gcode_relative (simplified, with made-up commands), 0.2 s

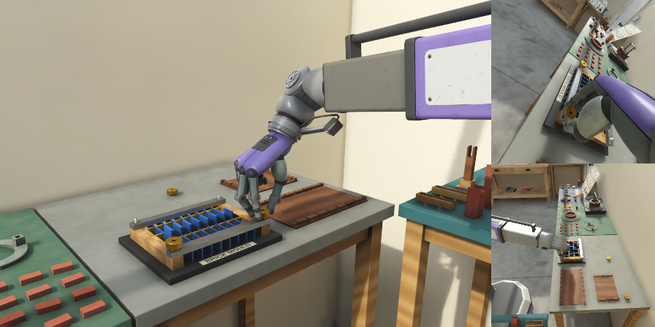R 655 63 55, 0 -1 -100, -5 100 -1, 17, tips 15 31 121, 24 64 123, 6 63 122, -8 30 72, -16 31 63. Base. Camera 68 440 337, 83 -49 -27, -51 -86 -1

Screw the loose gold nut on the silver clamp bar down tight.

G91 G1 X-0.2 Y0.8 Z0.0 A0.4 B0.0 C-22.7 S2.3
M100 (ring) 0.2 -0.8 -2.9
M100 (little) -0.4 -0.2 -2.8
